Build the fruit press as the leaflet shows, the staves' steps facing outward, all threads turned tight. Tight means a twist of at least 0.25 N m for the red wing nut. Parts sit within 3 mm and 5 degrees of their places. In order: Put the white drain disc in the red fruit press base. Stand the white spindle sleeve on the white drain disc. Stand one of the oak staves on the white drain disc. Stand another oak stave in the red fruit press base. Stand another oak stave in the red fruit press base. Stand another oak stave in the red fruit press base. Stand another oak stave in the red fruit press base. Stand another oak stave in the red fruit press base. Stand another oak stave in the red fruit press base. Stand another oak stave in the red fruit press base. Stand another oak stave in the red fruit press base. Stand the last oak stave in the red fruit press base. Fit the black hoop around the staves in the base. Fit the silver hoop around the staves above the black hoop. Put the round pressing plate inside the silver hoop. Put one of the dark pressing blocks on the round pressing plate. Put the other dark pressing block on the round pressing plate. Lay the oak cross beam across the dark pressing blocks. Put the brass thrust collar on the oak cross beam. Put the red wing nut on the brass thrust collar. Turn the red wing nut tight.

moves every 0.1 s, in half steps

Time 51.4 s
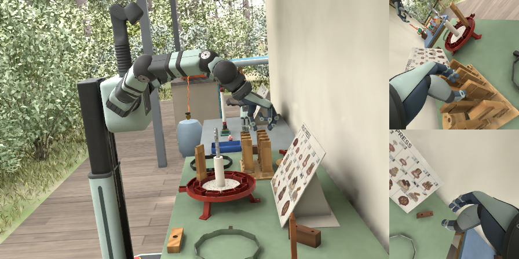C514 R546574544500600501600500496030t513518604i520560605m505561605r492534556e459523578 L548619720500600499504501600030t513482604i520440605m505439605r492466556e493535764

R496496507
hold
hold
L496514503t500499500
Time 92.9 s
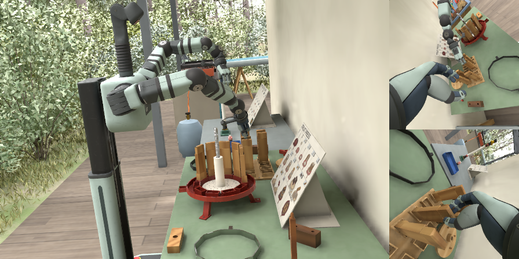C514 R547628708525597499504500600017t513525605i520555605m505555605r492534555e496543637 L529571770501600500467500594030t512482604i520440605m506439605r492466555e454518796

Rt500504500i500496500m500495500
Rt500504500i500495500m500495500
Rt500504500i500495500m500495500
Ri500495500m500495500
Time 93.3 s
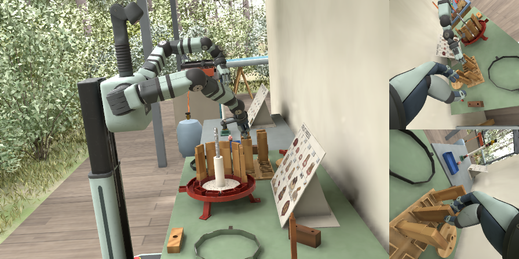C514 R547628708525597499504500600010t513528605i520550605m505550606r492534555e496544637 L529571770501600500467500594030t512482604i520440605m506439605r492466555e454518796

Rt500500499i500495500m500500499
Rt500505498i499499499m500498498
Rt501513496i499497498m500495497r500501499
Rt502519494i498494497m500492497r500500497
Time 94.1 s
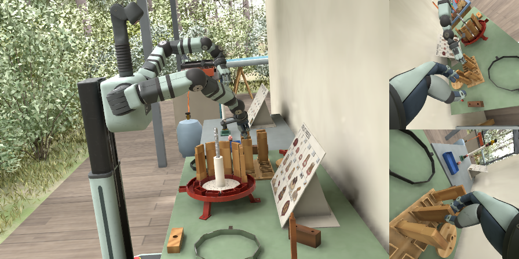C514 R547628708525597499504500600007t513529604i521549605m506549605r492534552e496544637 L529571770501600500467500594030t512482604i520440605m506439605r492466555e454518796

R499480497r500500498
R496458498
R496430498r500500498
R496408498498500499500
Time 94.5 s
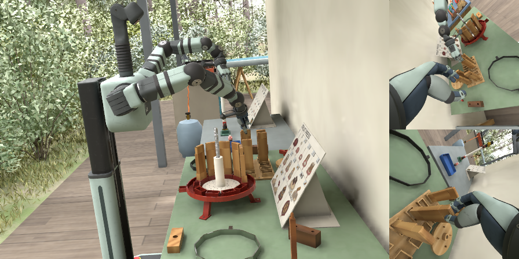C514 R548617708526597499505500600007t513529604i520549605m506549605r492534549e495538636 L529571770501600500467500594030t512482604i520440605m506439605r492466555e454518796

R495388497498508499500
R494380495496516503500r500501499
R496376491498524504500e470436496
R496378485497530505500e468440497
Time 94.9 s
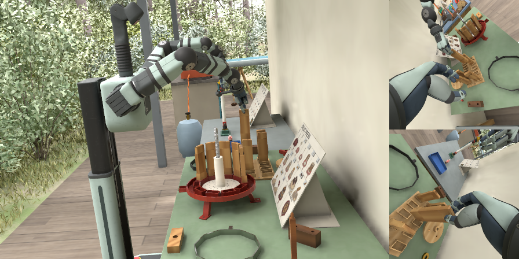C514 R547591707524597494518502598007t513529604i520549605m506549605r492535548e489522635 L529571770501600500467500594030t512482604i520440605m506439605r492466555e454518796

R496382469496536504500e463438497
R494392454496538504500r500501499
R491418433496538507500
R492450413496538507500
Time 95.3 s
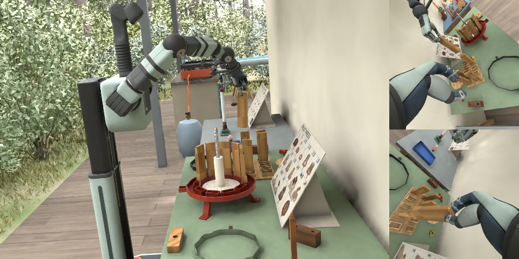C514 R546571695516598485545507589007t513529604i520549605m506549605r492536547e480509631 L529571770501600500467500594030t512482604i520440605m506439605r492466555e454518796

R492474395496544507500
R492486382496548507500
R490490377498550508500
R490490377500552509500e477492448
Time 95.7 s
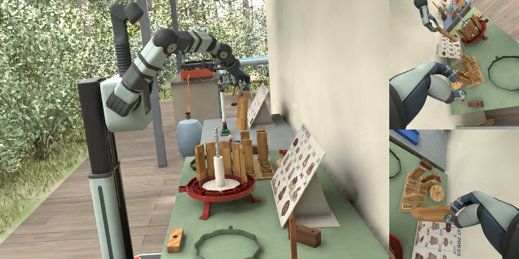C514 R545569673506598480570511571007t513529604i520549605m506549605r492536547e473504619 L529571770501600500467500594030t512482604i520440605m506439605r492466555e454518795

R489490378499552511500e479496453
R489490378499552511500e479496461
R490490377500552509500
R491492375502554510500
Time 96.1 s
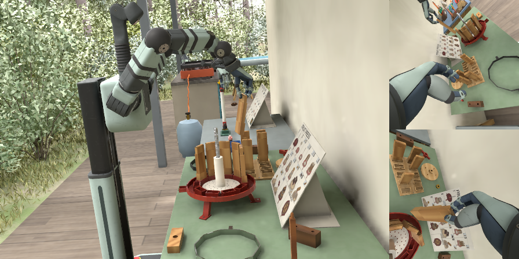C514 R543567643489598481593517534007t513529604i520549605m506549605r492536547e468503609 L529571770501600500467500594030t512482604i520440605m506439605r492466555e454518796

R491490375504554511500
R491490375504552509500
R489490376504550506500
R489494376504550506500
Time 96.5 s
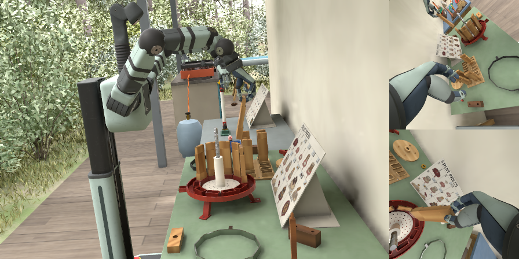C514 R541565616477597492597523496007t513529604i520549605m506549605r492536547e463503601 L529571770501600500467500594030t512482604i520440605m506439605r492466555e454518796

R489498380505546507500e501516476
R491512388505542507500
R492544409504540504500
R495574435505536503500
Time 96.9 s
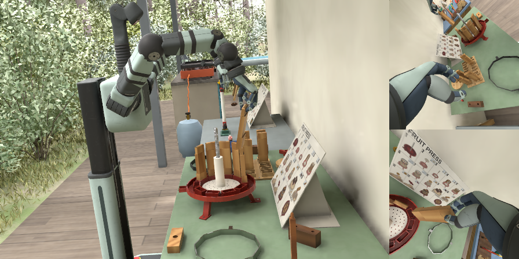C514 R539571595472596504590528467007t513529604i520549605m506549605r492536547e463507595 L529571770501600500467500594030t512482604i520440605m506439605r492466555e454518795

R497600461505534503500
R497612483504534504500
R496612496504530502500
R492602503503524499500
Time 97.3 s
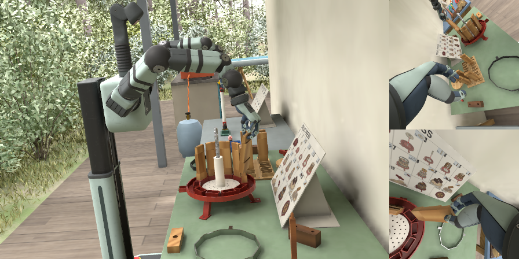C514 R539595591472595514579531448007t513529604i520549605m506549605r492536547e468517589 L529571770501600500467500594030t512482604i520440605m506439605r492466555e454518795

R487576509503514499500
R480550512
R482528513
R486514511500500500500
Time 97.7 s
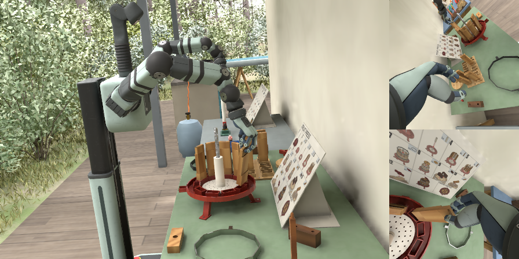C514 R536605594473595516577531445007t513529604i520549605m506549605r492536547e469522586 L529571770501600500467500594030t512482604i520440605m506439605r492466555e454518796

hold
hold
R498498499
hold
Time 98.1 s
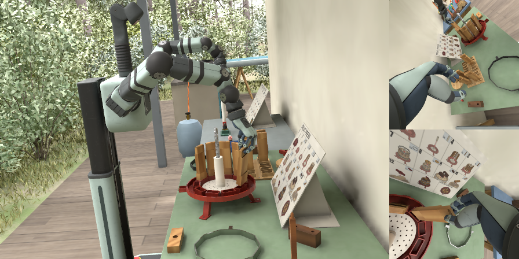C514 R535606594473595516577531445007t513529604i520549605m506549605r492536547e469522586 L529571770501600500467500594030t512482604i520440605m506439605r492466555e454518795

hold
hold
R497498501
hold
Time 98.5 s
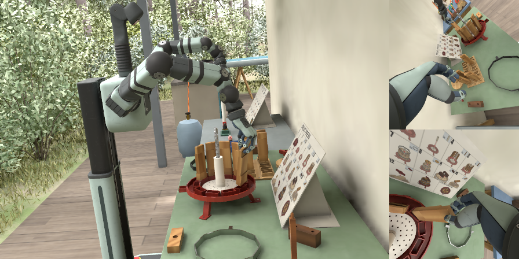C514 R535606594473595516577531445007t513529604i520549605m506549605r492536547e469522586 L529571770501600500467500594030t512482604i520440605m506439605r492466555e454518795

R497500501
hold
hold
hold
R493500510
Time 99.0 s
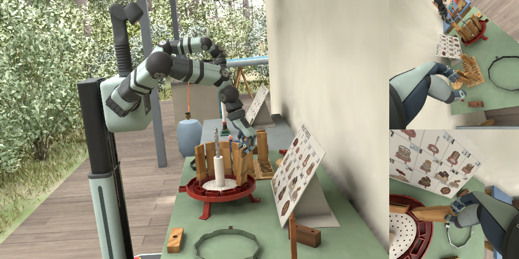C514 R535606594473595516577531445007t513529604i520549605m506549605r492536547e469522586 L529571770501600500467500594030t512482604i520440605m506439605r492466555e454518795

R491504518500498500500e506506501
R494504513
R496506503
R498506499
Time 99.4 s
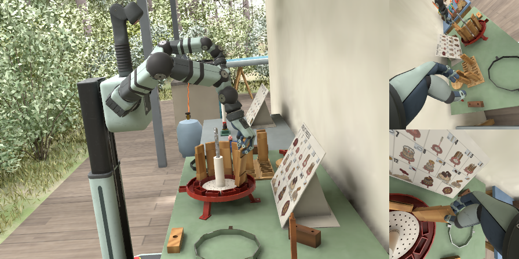C514 R534607597472595515578531445007t513529604i520549605m506549605r492536547e469523586 L529571770501600500467500594030t512482604i520440605m506439605r492466555e454518796

R498506495
R498506486
R496504480498500499500
R491500491493500492500
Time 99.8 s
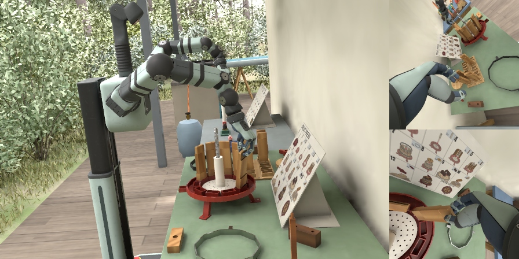C514 R534609595472595515578531445007t513529604i520549605m506549605r492536547e469524585 L529571770501600500467500594030t512482604i520440605m506439605r492466555e454518796

R480498508489500486500
R470496523484500483500
R468496533477502484500
R478498540473502491500
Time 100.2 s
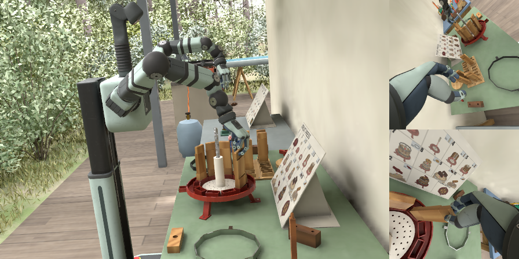C514 R529609598484599503580515442007t513529604i520549605m506549605r492536547e467521585 L529571770501600500467500594030t512482604i520440605m506439605r492466555e454518796

R491504545472502497500
R503512544474502503500
R506516541478500504500
R503518526486500502500e538502562
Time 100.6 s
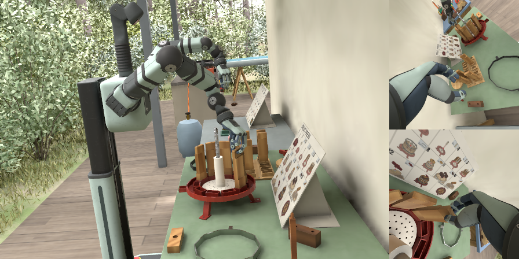C514 R530611607484597484580504440007t513529604i520549605m506549605r492536547e478519601 L530571770501600500467500594030t512482604i520440605m506439605r492466555e454518795

R500516509e520500537
R497508501500500500500
hold
R499502497
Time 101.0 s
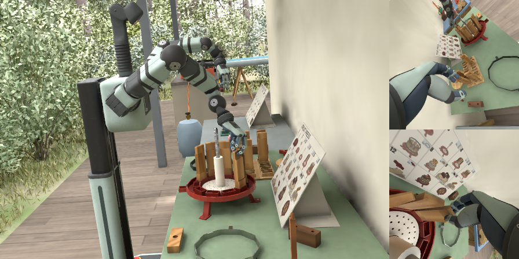C514 R530613609484597482580502440007t513529604i520549605m506549605r492536547e480519605 L529571770501600500467500594030t512482604i520440605m506439605r492466555e454518796

hold
Rt501513496i499494498m499494498
Rt500504499i500498500m500498500
R496496498t500499500i500501500m500501500
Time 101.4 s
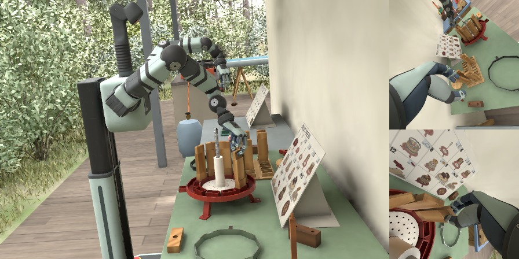C514 R530613609484597482580502440008t513528605i520550605m505549606r492536547e480519605 L529571770501600500467500594030t512482604i520440605m506439605r492466555e454518796

R496480498
R498462499500498500500i500501499m500501499
R499440511501486498500t500500499i500501500
R499432524503472499500t500497500i500503500m500504500r500499501
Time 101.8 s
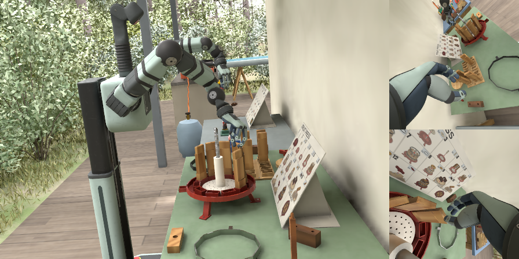C514 R531603610485597481584502446010t513528604i520551605m505550605r492536547e476514604 L529571770501600500467500594030t512482604i520440605m506439605r492466555e454518796

R504450549504462497500t500493500i500507500m500507500r500499504
R512476571504454497500t500491500i500510500m500510500r500499504
R515500581505446498500i500507500r500499505
R516514584507442499500r500499505
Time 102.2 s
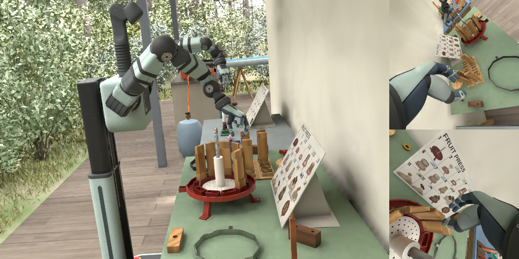C514 R533600626494598481598502480028t513519604i520560605m506560605r492534552e473510604 L529571770501600500467500594030t512482604i520440605m506439605r492466555e454518795

R513520581508440497500e509522482
R512518575508438497500e511528479
R512518571507440499500e513528479
R512518571507440499500
